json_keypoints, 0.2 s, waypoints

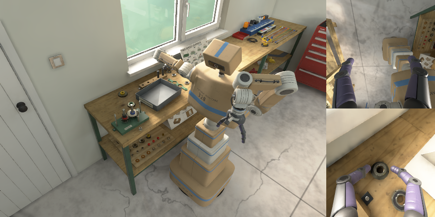R -286 -763 38, -47 -45 -76, -69 72 0, 47, tips 0 -32 146, 0 32 146. L 328 280 366, 0 0 -100, 0 -100 0, 126, tips 0 75 146, 0 -74 147. Base. Camera 1066 547 1151, -52 -54 -66, -72 69 0
{"right": {"points": [-230.4, -709.3, 129.6, -263.0, -787.1, 37.8, -309.7, -738.4, 38.0], "thumb": [0.0, -32.2, 145.5], "index": [0.0, 31.9, 146.4]}, "left": {"points": [328.4, 280.5, 486.4, 328.2, 207.4, 366.4, 328.2, 353.5, 366.3], "thumb": [0.0, 74.6, 146.0], "index": [0.0, -74.1, 146.5]}, "base": [0.0, 0.0, 0.000]}

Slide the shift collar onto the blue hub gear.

{"right": {"points": [-230.3, -709.4, 116.0, -262.8, -787.5, 24.4, -309.8, -738.6, 24.5], "thumb": [0.0, -32.3, 145.5], "index": [0.0, 32.1, 146.4]}, "left": {"points": [328.5, 280.8, 486.3, 328.2, 207.6, 366.4, 328.2, 353.7, 366.2]}}
